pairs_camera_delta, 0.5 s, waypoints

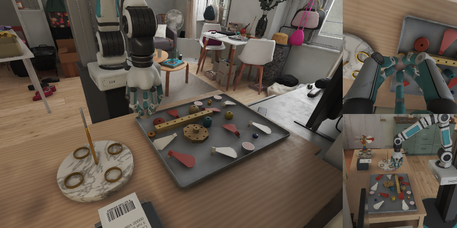R -85 -16 592, -3 83 56, 97 15 -18, 23, tips 0 -20 145, 20 -7 145, 11 16 145, -11 16 145, -20 -6 145. Base. Camera 431, 3 -83 -56

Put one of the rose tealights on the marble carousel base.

position x=-159 y=+39 z=-51 rotation rx=-0.3 ry=+11.3 rz=+8.0 grip=-15 thumb thumb_x=+0 thumb_y=+4 thumb_z=-2 index index_x=-7 index_y=+3 index_z=-4 middle middle_x=-4 middle_y=-5 middle_z=-3 ring ring_x=+4 ring_y=-5 ring_z=-3 little little_x=+8 little_y=+3 little_z=-4 | base forward=+0 left=+0 turn_left=+0.0
